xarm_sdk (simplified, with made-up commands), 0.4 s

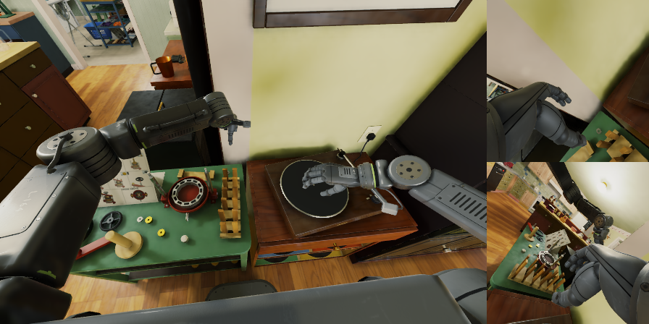R 360 -240 342, 14 37 -92, 34 86 39, 49, tips 12 8 104, 17 69 105, 3 70 105, -11 70 102, -23 72 92. L 612 -17 340, 0 0 -100, -97 23 0, 61, tips 13 -1 105, 20 -73 105, 5 -77 105, -8 -34 56, -18 -32 50. Base. Head -6 52. Camera 129 -10 788, 62 -6 -78, -10 -99 0
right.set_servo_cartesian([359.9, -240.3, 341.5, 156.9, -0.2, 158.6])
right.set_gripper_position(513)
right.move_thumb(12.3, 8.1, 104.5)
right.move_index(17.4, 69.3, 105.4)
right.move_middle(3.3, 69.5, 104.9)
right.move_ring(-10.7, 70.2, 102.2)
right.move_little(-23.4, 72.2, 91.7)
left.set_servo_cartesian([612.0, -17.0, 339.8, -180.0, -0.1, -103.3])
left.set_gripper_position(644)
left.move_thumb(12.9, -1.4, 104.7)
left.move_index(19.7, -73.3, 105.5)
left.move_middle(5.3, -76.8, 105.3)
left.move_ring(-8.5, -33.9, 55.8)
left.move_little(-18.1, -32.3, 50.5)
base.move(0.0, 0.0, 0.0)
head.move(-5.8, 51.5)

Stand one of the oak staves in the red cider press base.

right.set_servo_cartesian([360.2, -240.3, 341.4, 157.0, -0.2, 158.6])
right.set_gripper_position(511)
right.move_thumb(12.5, 8.5, 104.4)
right.move_index(17.3, 68.8, 105.4)
right.move_ring(-10.7, 70.3, 102.2)
right.move_little(-23.5, 72.3, 91.7)
left.set_servo_cartesian([612.2, -16.6, 299.7, -179.8, 0.2, -101.6])
left.set_gripper_position(294)
left.move_thumb(12.8, -19.7, 104.7)
left.move_index(19.8, -58.1, 105.6)
left.move_middle(5.3, -61.1, 105.3)
left.move_ring(-8.5, -34.0, 55.8)
left.move_little(-17.9, -32.3, 50.4)
